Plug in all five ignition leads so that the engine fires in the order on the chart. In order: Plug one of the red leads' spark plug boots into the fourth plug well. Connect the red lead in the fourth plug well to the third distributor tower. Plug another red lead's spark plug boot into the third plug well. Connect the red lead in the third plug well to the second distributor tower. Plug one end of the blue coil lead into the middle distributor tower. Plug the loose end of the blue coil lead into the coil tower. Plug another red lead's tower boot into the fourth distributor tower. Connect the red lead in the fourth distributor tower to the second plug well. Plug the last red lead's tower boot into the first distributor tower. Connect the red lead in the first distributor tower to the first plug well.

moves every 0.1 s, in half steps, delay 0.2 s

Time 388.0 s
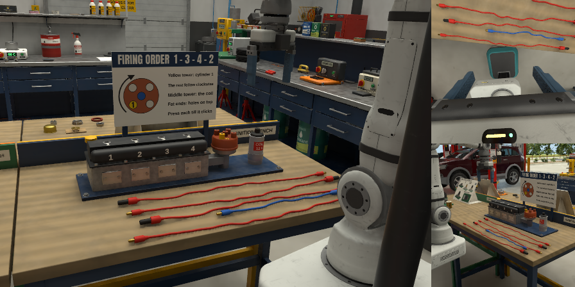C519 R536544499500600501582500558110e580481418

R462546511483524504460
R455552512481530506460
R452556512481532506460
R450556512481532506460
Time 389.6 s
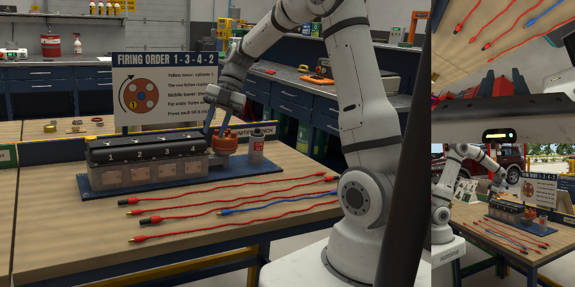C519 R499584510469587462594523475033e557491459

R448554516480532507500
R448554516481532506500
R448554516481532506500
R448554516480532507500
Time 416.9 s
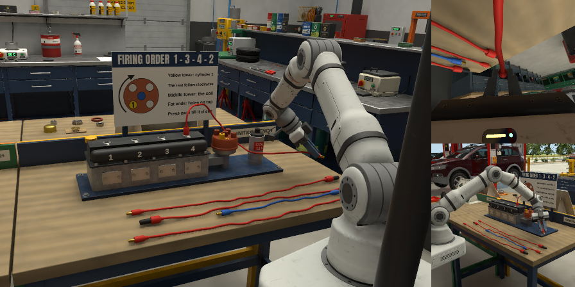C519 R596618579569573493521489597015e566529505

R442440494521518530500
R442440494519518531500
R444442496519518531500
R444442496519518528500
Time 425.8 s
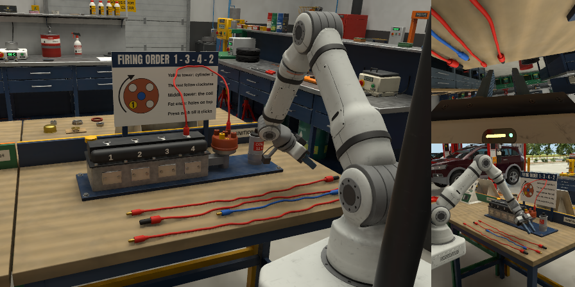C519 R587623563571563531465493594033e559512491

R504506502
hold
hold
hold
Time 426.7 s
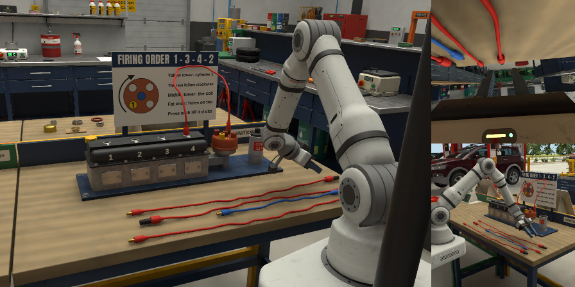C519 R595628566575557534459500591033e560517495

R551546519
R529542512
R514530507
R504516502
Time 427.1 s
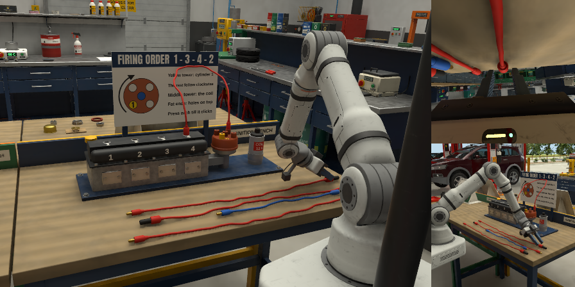C519 R607637570575558533459501591033e567523502

hold
R500502500
hold
R500502500500500500467
hold
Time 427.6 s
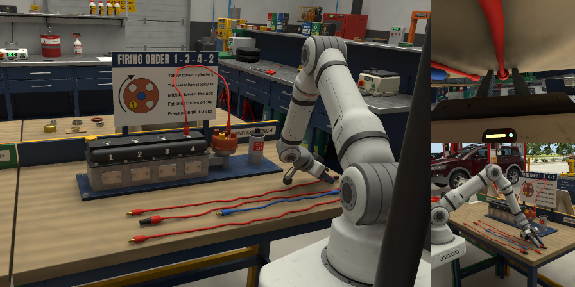C519 R608639571575557534459500591033e568526504

hold
hold
R500500500
R495486497
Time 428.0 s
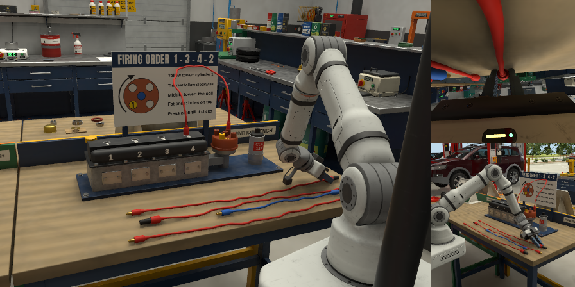C519 R608639570575557533459500591020e568526504

R485466492500502503500
R463446482504508510500
R440438470507514518500
R422446462508518525500
R412458457508522528500
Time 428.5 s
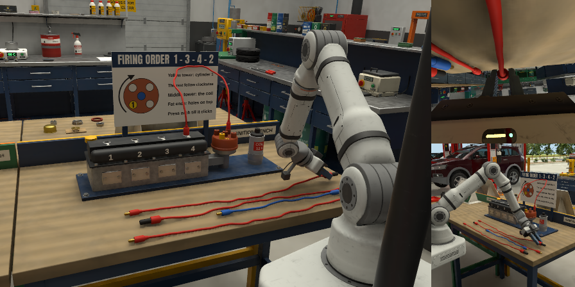C519 R606635569574558533460500592020e567521500

R410466457509524529500
R410466457511524531500
R410466457510524533500
R408466455510524533500
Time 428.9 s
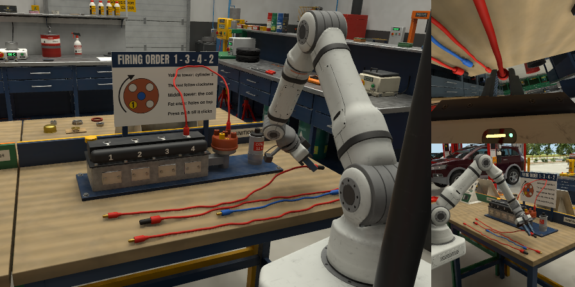C519 R587624561566570527476486596020e561510490

R407466456509524532500
R407466456509524532500
R410466457509526532500
R410464457511526531500
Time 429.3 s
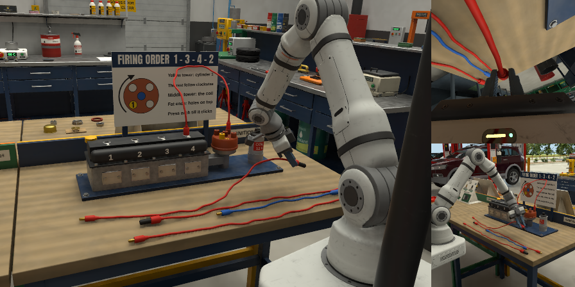C519 R570618554555580524493475597020e557502479

R407464459511524531500
R405466460510524533500
R405466466510524533500
R404466472509524532500
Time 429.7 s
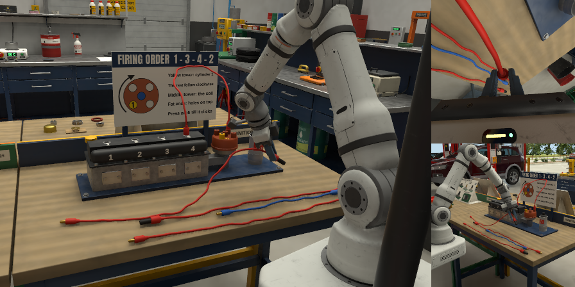C519 R549610545540589523518468593020e555496469

R401468480511524531500
R400470486511524531500
R401470493510524533500
R399470500510522533500
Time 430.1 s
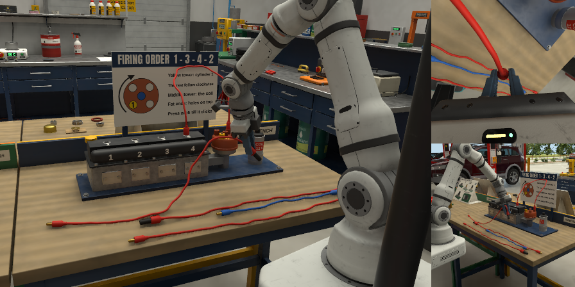C519 R532604540525594524538467586020e554493461

R397472507512522532500
R397474512511524531500
R397474518511524531500
R396474521509524532500
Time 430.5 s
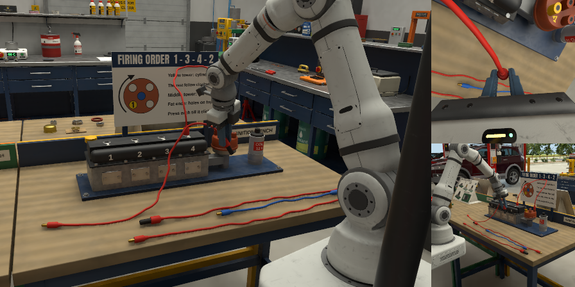C519 R511598539509595530558471576020e551492458

R395474522512522532500
R396474524512522532500
R399474529512522532500
R402478537511522531500
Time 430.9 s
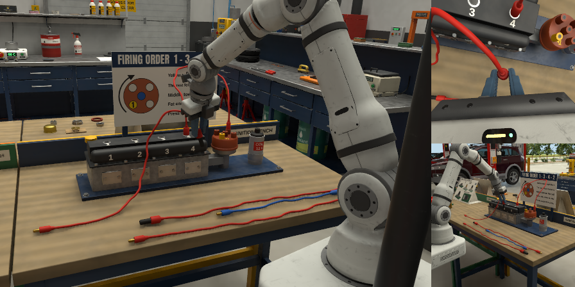C519 R487592544493592538578481560020e545495459

R413488552509520526500
R426496564507514520500
R445504568506510516500
R461506565505508512500
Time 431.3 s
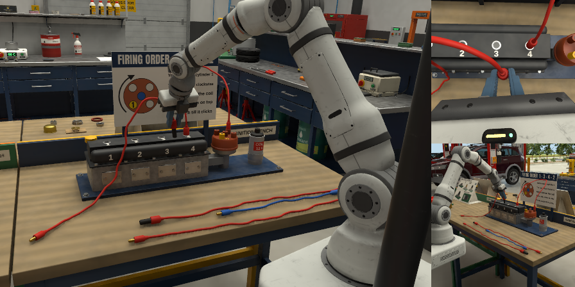C519 R468588552481586547588494546020e537500463

R475506548
R486504530503502503500
R496500514
hold
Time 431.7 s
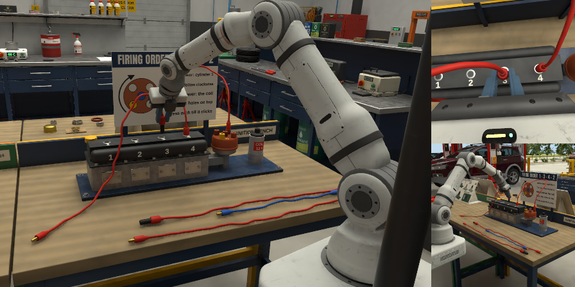C519 R459589565477583550591500541020e531508471

hold
hold
hold
hold
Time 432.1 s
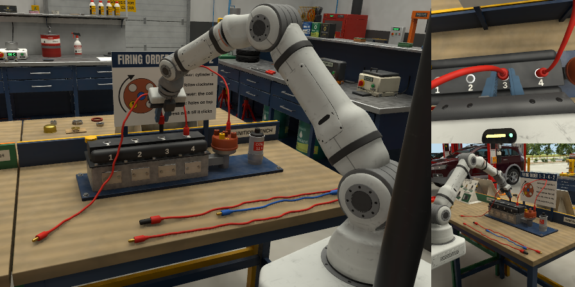C519 R458589567477583551591500541020e531509472

R500510500
R498520501501500502500
R498526501
R500522500
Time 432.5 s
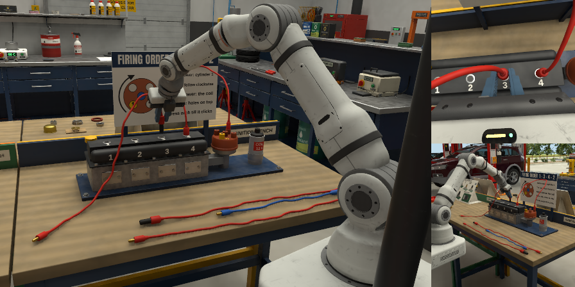C519 R458589567477583551591500541020e530509472

R502518499
R502518499
R502524499
R500528500
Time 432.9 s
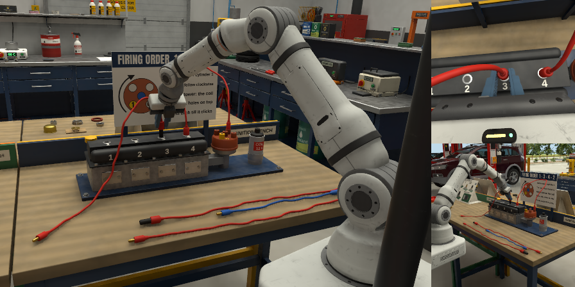C519 R458594567476582552591501541020e530511473

R502532499
R502534499
R502538499499500498500
R500540500
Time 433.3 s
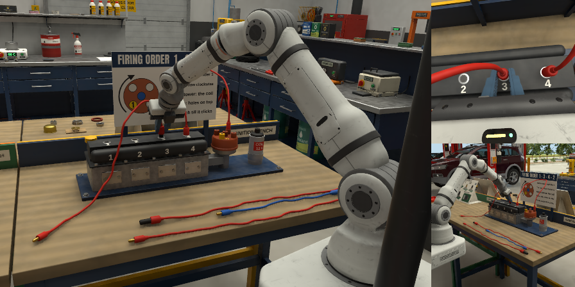C519 R458598567476582552591501541020e529512474

R501530502
hold
R501520502
R501512502
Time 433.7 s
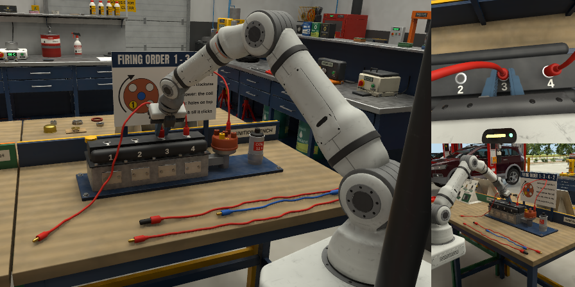C519 R458601567475581553591501541020e528513474

R500506500
R500500500
hold
R500498500
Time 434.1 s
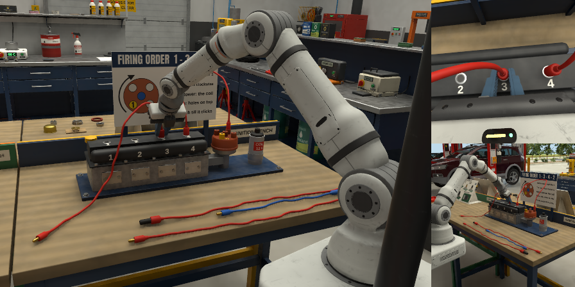C519 R458601567476581553591501541020e528513474

hold
hold
R500498500500500500540
hold
hold
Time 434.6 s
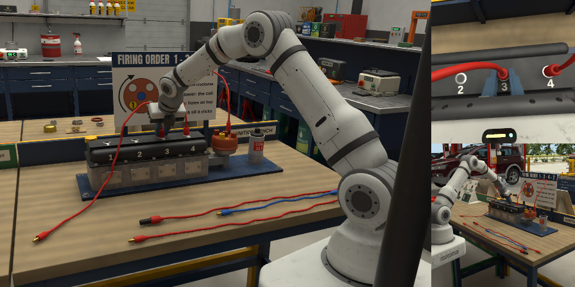C519 R458601567476582552591500541020e528513474

hold
R502500499
hold
hold
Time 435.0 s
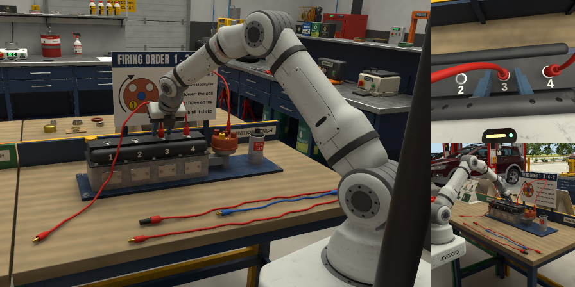C519 R458600567476582552591500541045e528513474

hold
R503498495
R508494482
R517488464
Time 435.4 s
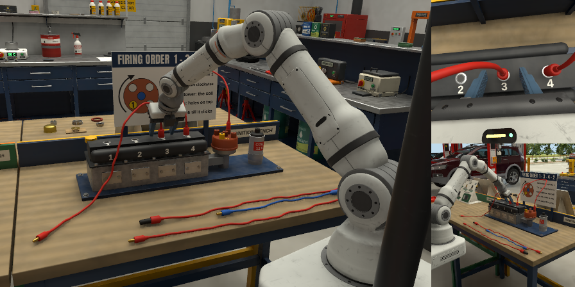C519 R458600567476582552591500541060e528513474

R526482448
R535478433
R538476422
R540476415
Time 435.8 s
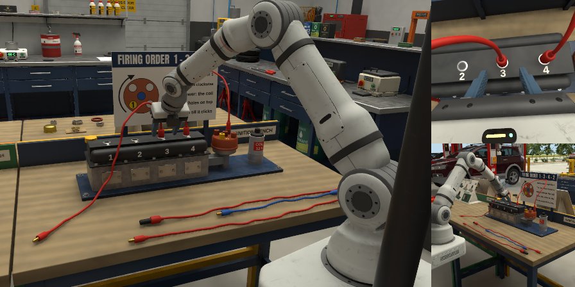C519 R462598559476582552591501541060e531508470

R542474414
R540476418
R538476425
R530482440
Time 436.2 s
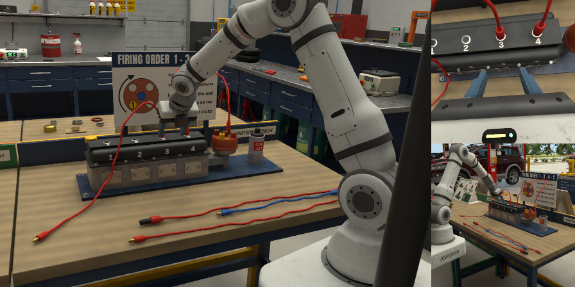C519 R470593542476582552591501541060e539497458

R522486458
R513492475
hold
R500500497
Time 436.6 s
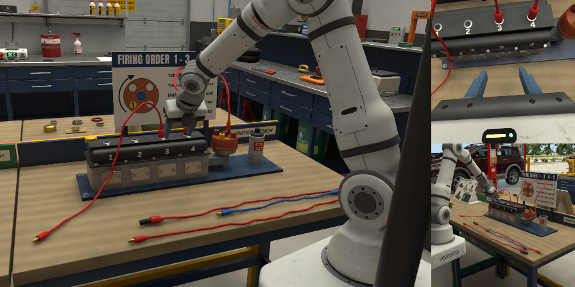C519 R475589530476582552591501541060e546490449

hold
hold
hold
R492502494494502500468
R480506486489506499500
